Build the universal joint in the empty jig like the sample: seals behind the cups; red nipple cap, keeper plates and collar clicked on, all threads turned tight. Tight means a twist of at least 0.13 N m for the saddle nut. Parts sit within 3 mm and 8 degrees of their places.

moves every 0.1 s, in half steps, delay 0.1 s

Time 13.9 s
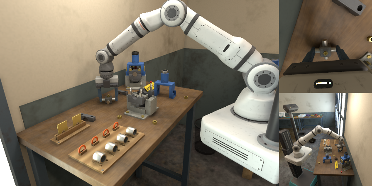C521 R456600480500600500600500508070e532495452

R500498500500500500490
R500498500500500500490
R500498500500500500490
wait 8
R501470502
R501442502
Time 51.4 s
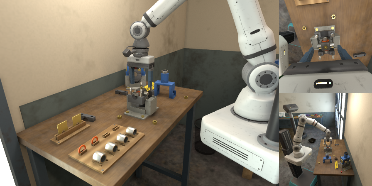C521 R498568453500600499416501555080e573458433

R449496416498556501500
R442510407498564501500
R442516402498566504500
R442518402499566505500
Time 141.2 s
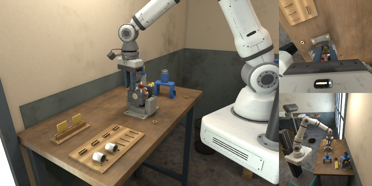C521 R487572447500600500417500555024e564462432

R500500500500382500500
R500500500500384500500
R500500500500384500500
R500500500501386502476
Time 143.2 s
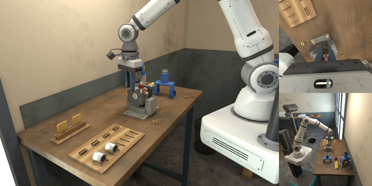C521 R487572447500600500442500582016e563462432

R500500500500610500500
R502500499500608500500
R502500499500608500500
R502500499500608500500
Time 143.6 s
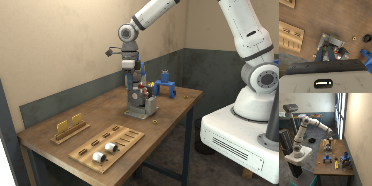C521 R487572447500600500530500595016e563462432

R501500497500608500500
R501500497500608500500
R501500497500608500500
R501500497500610500500
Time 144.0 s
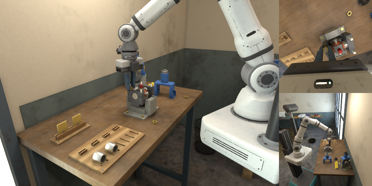C521 R487572448500600500590500544016e563462432

R501500497501610502500
R501500497501608502500
R499500498498608501500
R499500498498608501500
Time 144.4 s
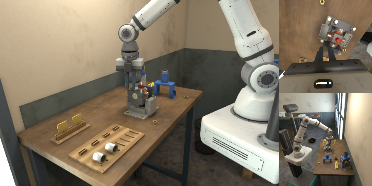C521 R487572448500600500597500475016e564462432

R499500498500608500500
R499500498500608500500
R499500498499608503500
R499500498499606503500
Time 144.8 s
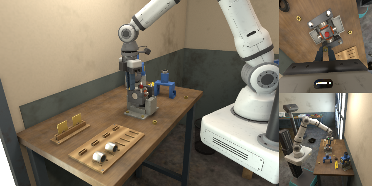C521 R487572447500600500549500413016e563462432

R499500498500572500500
R499500498500530500500
hold
hold
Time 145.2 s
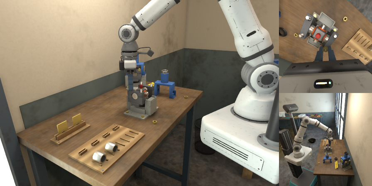C521 R487572447500600500508500400016e563462432

R499500498500498500510
R499500498500498500508
hold
hold
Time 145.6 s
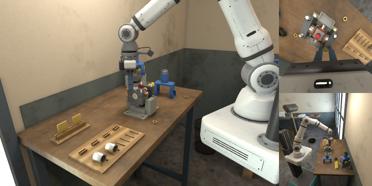C521 R487572447500600500508500400024e563462432

R500498500500496500500
R500498500500460500500
R500500500500416500500
R501500502500390500500
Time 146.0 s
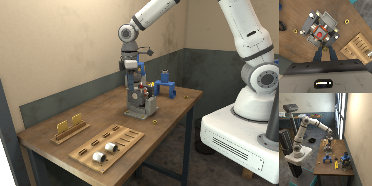C521 R487572447500600500528500404024e563462432

R501500502500384500500
R500500500500384500500
R500500500500384500500
R500500500500382500500
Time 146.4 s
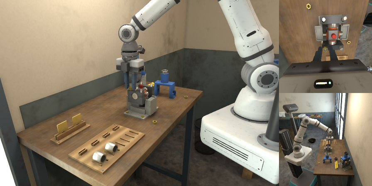C521 R487572447500600500591500459024e563462432

R500500500500382500500
R500500500500384500500
R500500500500384500500
R500498500500384500500
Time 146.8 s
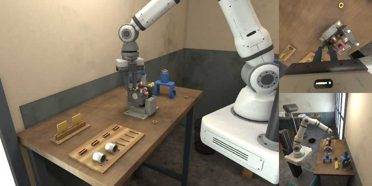C521 R487572447499600500585501553024e564462432

R500498500502384499500
R500500500502384499500
R502500499500382500500
R500500500500382500500
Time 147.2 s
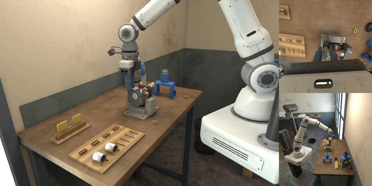C521 R487572447500600500525500597024e563462432

R500500500500384500500
R499500498500384500500
R500498500500384500500
R500498500500384500500
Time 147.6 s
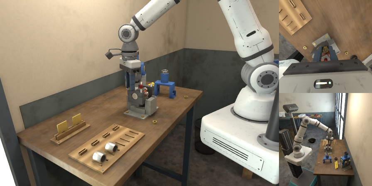C521 R487572447500600499441500581024e563462432

R500500500502382499500
R500500500502382499500
R502500499500384500500
R502500499500384500500
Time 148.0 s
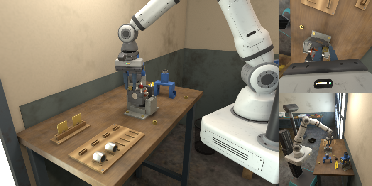C521 R487572447500600500400500507024e563462432

R500500500500386500476
R500500500500422500500
R501500502500468500500
hold
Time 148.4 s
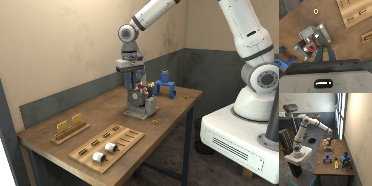C521 R487572447500600500418500443017e563462432

R498498501500504500500
R498498501499540503500
R498498501499586503500
R498498501500612500500
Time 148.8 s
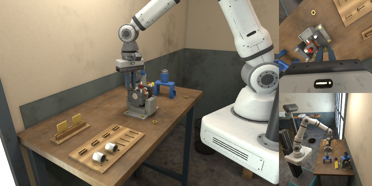C521 R487572447500600500408500461016e563462432

R498498501500616500500
R500498500500616500500
R500498500500618500500
R500498500500618500500
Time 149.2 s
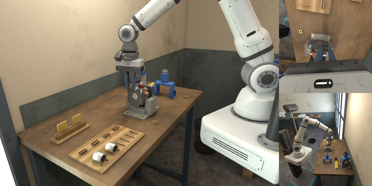C521 R487572447500600500410500545016e563462432

R500498500500616500500
R502498499500616500500
R502498499500616500500
R502498499500616500500
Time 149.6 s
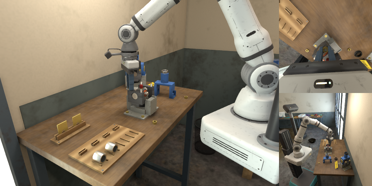C521 R487572447500600500477500597016e563462432

R502498499500616500500
R502498499500618500500
R502498499500618500500
R501498497500616500500
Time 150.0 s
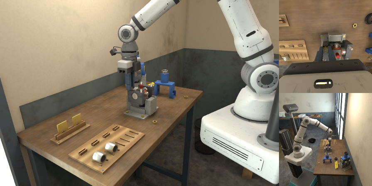C521 R487572448500600500568500573016e563462432

R501498497500616500500
R501498497500616500500
R501498497501616502500
R500498496501618502500
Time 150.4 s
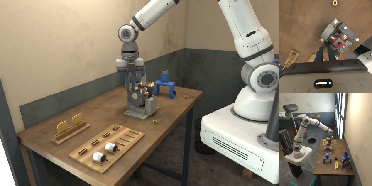C521 R487572448500600500600500507016e563462432

R500498496498618501500
R500498496498616501500
R498498497498616501500
R498498497499616503500
